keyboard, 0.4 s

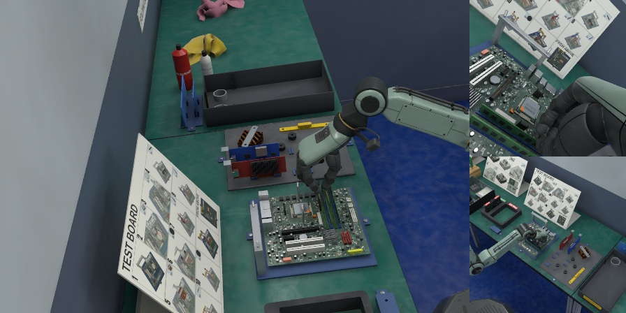R 93 933 1072, 2 100 5, -100 2 -1, 2, tips 19 44 148, 31 64 150, 8 65 149, -14 52 67. Base. Camera 991, -8 61 79, 99 12 0

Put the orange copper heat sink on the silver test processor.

> r5 z10 thumb 0 -5 0 index 0 7 0 middle 0 5 0 ring 0 -1 7
